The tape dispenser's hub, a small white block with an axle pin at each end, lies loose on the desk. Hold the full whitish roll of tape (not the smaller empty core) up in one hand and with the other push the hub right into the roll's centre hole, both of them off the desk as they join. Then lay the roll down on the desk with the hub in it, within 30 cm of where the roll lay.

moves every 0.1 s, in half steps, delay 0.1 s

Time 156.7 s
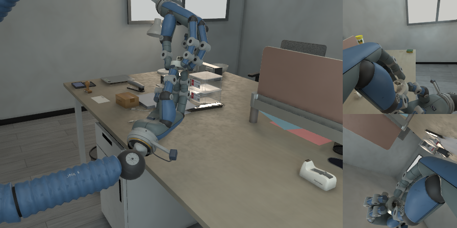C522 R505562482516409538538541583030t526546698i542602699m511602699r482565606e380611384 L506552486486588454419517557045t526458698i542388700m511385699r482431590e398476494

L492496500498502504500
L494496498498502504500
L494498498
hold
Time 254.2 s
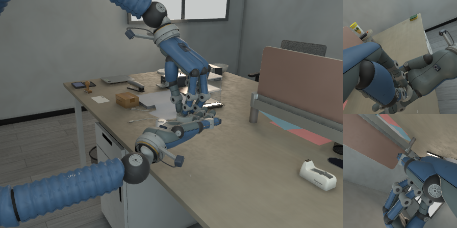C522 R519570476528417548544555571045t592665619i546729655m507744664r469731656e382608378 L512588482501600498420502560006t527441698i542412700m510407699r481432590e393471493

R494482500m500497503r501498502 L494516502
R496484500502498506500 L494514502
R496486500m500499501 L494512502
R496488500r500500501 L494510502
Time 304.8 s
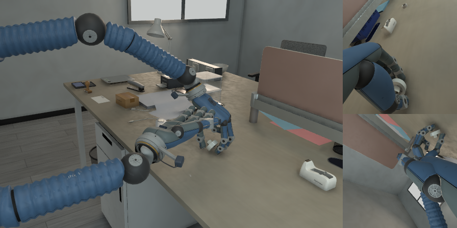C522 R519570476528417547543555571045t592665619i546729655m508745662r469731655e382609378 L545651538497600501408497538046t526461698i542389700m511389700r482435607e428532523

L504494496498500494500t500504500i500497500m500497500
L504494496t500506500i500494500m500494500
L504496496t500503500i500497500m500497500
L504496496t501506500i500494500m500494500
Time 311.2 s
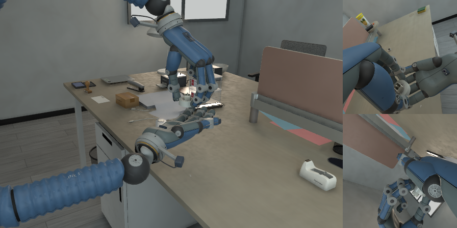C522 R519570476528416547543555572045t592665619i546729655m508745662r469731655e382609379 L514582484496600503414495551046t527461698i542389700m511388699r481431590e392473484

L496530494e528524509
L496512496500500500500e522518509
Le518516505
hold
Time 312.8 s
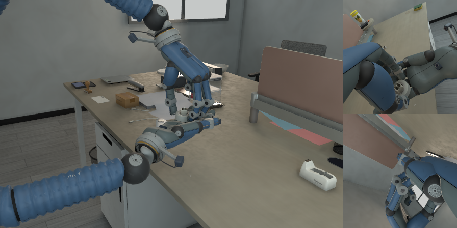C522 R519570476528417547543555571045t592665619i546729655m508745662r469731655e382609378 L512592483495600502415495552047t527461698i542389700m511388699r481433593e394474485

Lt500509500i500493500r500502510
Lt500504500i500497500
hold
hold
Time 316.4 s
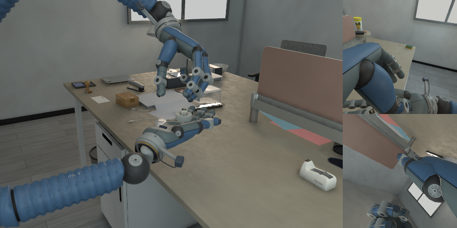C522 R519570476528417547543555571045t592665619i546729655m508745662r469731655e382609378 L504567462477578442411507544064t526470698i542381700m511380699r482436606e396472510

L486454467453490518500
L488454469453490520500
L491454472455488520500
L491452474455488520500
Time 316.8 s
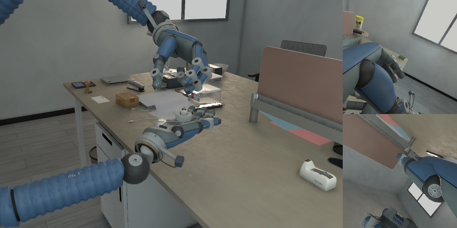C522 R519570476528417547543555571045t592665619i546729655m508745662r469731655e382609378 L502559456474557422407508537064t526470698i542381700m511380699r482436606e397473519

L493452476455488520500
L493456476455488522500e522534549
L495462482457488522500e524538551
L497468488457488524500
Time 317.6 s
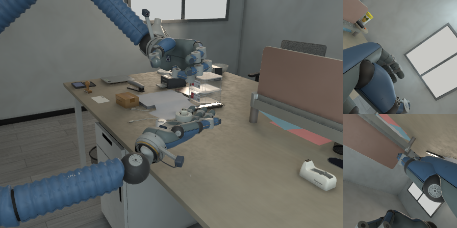C522 R519570476528417547543555571045t592665619i546729655m508745662r469731655e382609378 L503544449479504402402498521064t526470698i542381700m511380699r482436606e400480535

L506488500459488526500
L508494504461488528500
L510496508461488528500
L510500510461488528500
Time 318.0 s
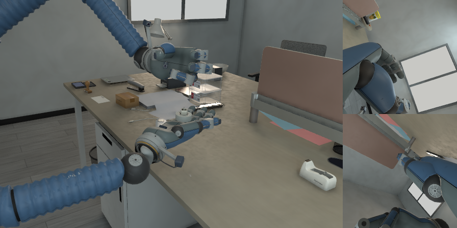C522 R519570476528417547543555571045t592665619i546729655m508745662r469731655e382609378 L505541450488479403402487515064t526470698i542381700m511380699r482436606e402485541

L513504511461488528500
L513506513461488530500
L515508515461490530500
L515510519461492530500
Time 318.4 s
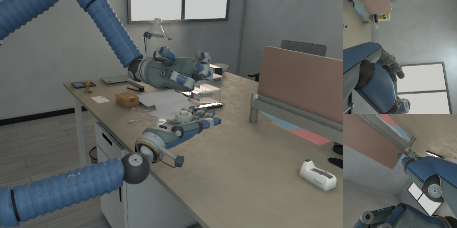C522 R519570476528417547543555571045t592665619i546729655m508745662r469731655e382609378 L508541452500456410404474513064t526470698i542381700m511380699r482436606e405491546

L513512521461496528500
L513514525459498526500
L515514527459498526500
L517512529459498526500
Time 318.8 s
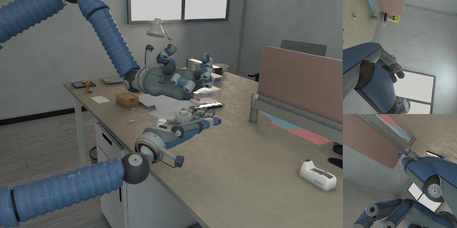C522 R519570476528417547543555571045t592665619i546729655m508745662r469731655e382609378 L512543457511437423409463518064t526470698i542381700m511380699r482436606e408498550

L517510529459498526500
L516508531459498524500
L516506533459498524500
L518506535459498526500
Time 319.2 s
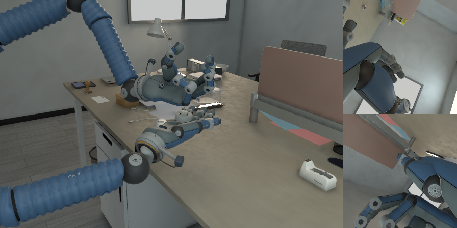C522 R519570476528417547543555571045t592665619i546729655m508745662r469731655e382609378 L516544464522423441415455527064t526470698i542381700m511380699r482436606e411506554

L520506535459500526500
L520504535459500526500
L520504533461500524500
L515502529467498522500
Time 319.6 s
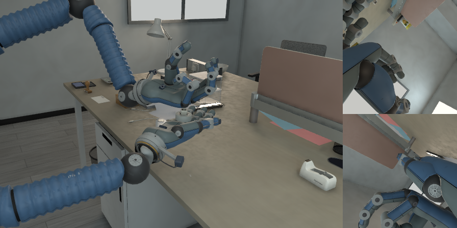C522 R519570476528417547543555571045t592665619i546729655m508745662r469731655e382609378 L521545471535415461422451538064t526470698i542381700m511380699r482436606e412512558

L511500523473498517500
L505498512
L500496504492500504500
hold
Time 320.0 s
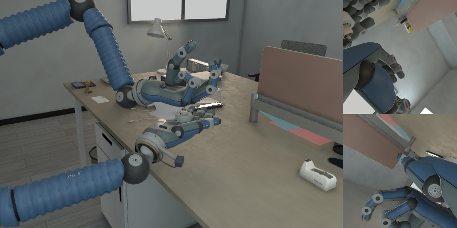C522 R519570476528417547543555571045t592665619i546729655m508745662r469731655e382609378 L524546476543413474426450545064t526470698i542381700m511380699r482436606e412516560

hold
L502506506
L509516512
L509524512
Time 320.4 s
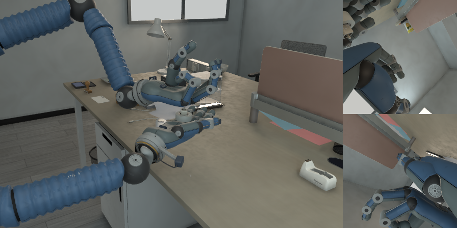C522 R519570476528417547543555571045t592665619i546729655m508745662r469731655e382609378 L524546476543413474426450545064t526470698i542381700m511380699r482436606e412516561

L504524506
L498520500
L496516498e515516481
R496488498 L494520500500500496500
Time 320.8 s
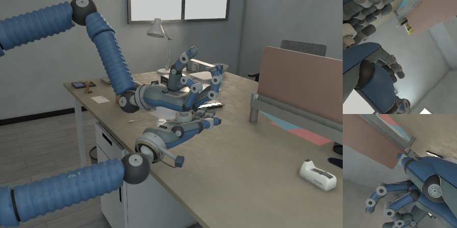C522 R519570476528417547543555571045t592665619i546729655m508745662r469731655e382609378 L525551477543413474426450545064t526470698i542381700m511380699r482436606e413519560

R496484500502500502500 L494526500500500494500
R498480500502500504500 L494528500
R496476500 L494528500500500496500
Rr501499501 L496522502500500496500
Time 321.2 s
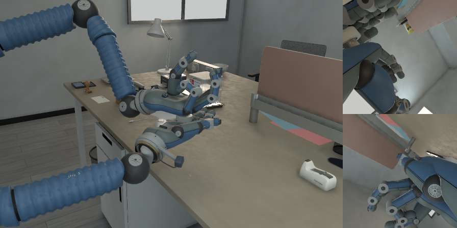C522 R520571476529417547543555571046t592665619i546729655m508746661r469732654e382609379 L525554477541412475425452546064t526470698i542381700m511380699r482436606e415521558

R494474500m500498502
Rm500498503r501499502
Rm500498503r500498503
hold
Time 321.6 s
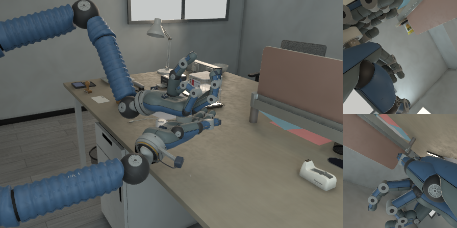C522 R519571476529417547544555571046t592665619i546729655m508746661r470733653e382609379 L525554477542412476426452546064t526470698i542381700m511380699r482436606e415522558

Rr500497504
Rm500498503
hold
Rm500498502 L496518504
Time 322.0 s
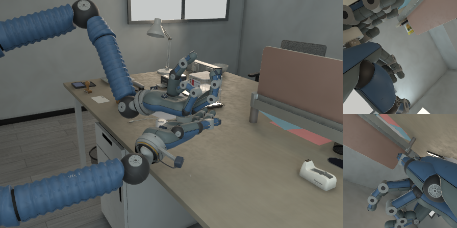C522 R519571476529416547544555571046t592665619i546729655m508746662r470732655e382609379 L525554477543413477426451546064t526470698i542381700m511380699r482436606e415522558

Rm500497502
hold
Rm500499501
Rm500499502
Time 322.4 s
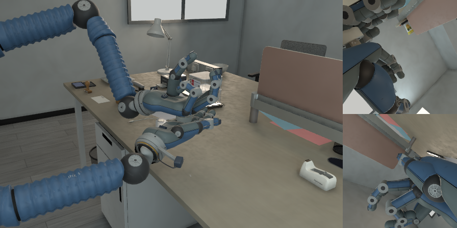C522 R519571477529416547544555571044t592665619i546729655m508743663r469732655e382609379 L525554477542412477426452546064t526470698i542381700m511380699r482436606e415522558

hold
R496472498502498504500m500499501
R496468500 L496520502504502492500
R496464502502498506500 L494522500504502490500
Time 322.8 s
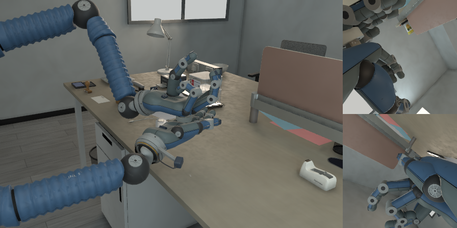C522 R519571476529416546544554572045t592665619i546729655m508744663r469732655e382609379 L525554477542412477426452546064t526470698i542381700m511380699r482436606e415522558

R498462502502498506500 L494526498503500488500
R496460502m500500501r500497502 L494530498
R496456504504498506500 L494532500502500490500
Rm500499501r500497502 L494534502
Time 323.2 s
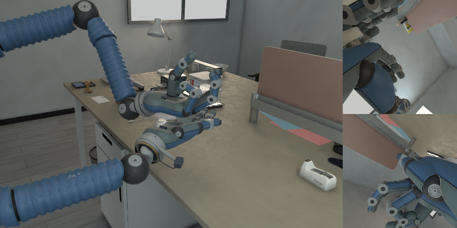C522 R520571476529416546544555571046t592665619i546729655m508746661r470731656e382609379 L524554476541412476425453546064t526470698i542381700m511380699r482436606e416522557

R494454508 L494534504499500488500
Rm500498502r500499502
Rm500498503
L498538504
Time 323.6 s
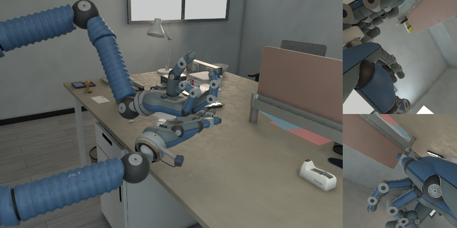C522 R519570476529416547544555571046t592665619i546729655m508747660r470731654e382609379 L524554476540412476425453546064t526470698i542381700m511380699r482436606e415522558

Rm499496505r500496505
hold
Rm499495505
Rm500496505
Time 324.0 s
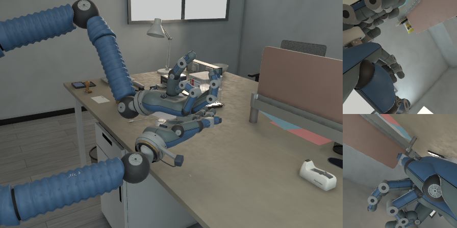C522 R519570476528416547544554571046t592665619i546729655m508746661r470731655e382609379 L524553476541412475425452546064t526470698i542381700m511380699r482436606e415522558

hold
hold
hold
hold
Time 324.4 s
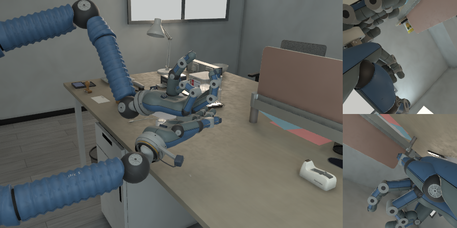C522 R519570476528416546544554571045t592665619i546729655m508745662r469730656e382609379 L524553476541412476425452546064t526470698i542381700m511380699r482436606e415522558

hold
hold
hold
Rr500498503
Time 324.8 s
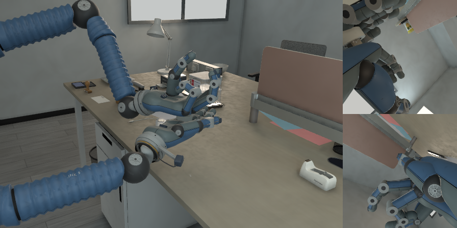C522 R519570476528416546544554571045t592665619i546729655m508745663r469730656e382609379 L524553476541412475425452546064t526470698i542381700m511380699r482436606e415522558

hold
hold
hold
hold
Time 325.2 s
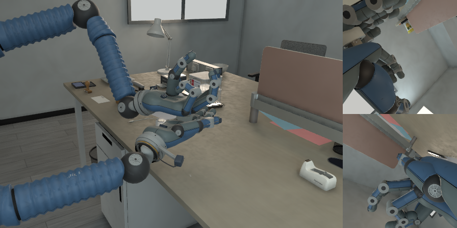C522 R519570476528416546544554571045t592665619i546729655m508745663r469731655e382609379 L524553476541412476425452546064t526470698i542381700m511380699r482436606e415522558

hold
hold
Rr499498503
hold
hold
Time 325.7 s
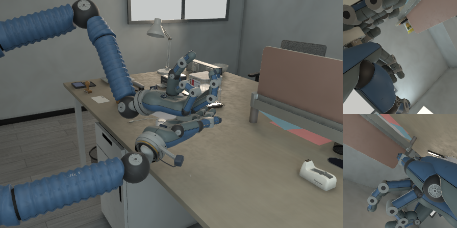C522 R519570476528416546544554571045t592665619i546729655m508745663r469732655e382609379 L524553476541412476425452546064t526470698i542381700m511380699r482436606e415521558

Rr500498503
Rr500498502
Rr500498502
Rm500497503
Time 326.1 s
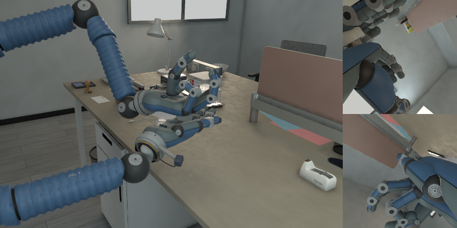C522 R519570476528416546544554572045t592665619i546729655m508745663r469734653e382609379 L524553476541412476425452546064t526470698i542381700m511380699r482436606e415522558

Rr501496505
Rr501495506
Rr501494507
Rm500498502
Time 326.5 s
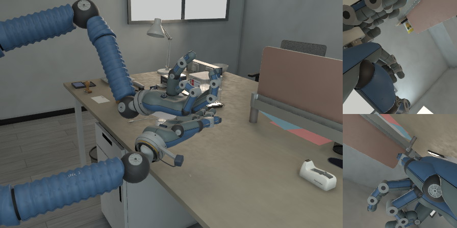C522 R519569476528416546544554572045t592665619i546729655m508744663r469732654e382609379 L524553476541412476425452546064t526470698i542381700m511380699r482436606e415522558

hold
Rr500496504
hold
R498464504m500498503r500497503 L498544508
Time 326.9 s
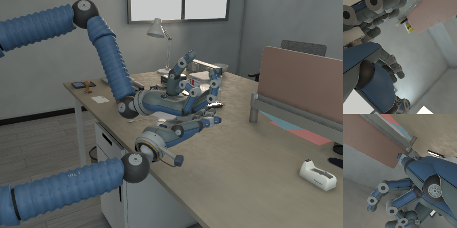C522 R519569476528416546544554572045t592665619i546729655m508744663r470730657e382609379 L524553476541412476425452546064t526470698i542381700m511380699r482436606e415522558

R498462506504498510500 L498546508
Rm500498503 L498548510497500486500
R498460506 L499552512
R498458506 L499552512
